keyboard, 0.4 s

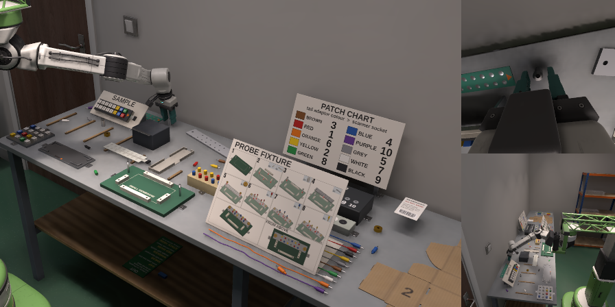R -254 1048 2185, 11 98 16, 81 1 -58, 38. Base. Camera 1079, 1 49 87, 100 -3 0

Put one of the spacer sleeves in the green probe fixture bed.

> f1
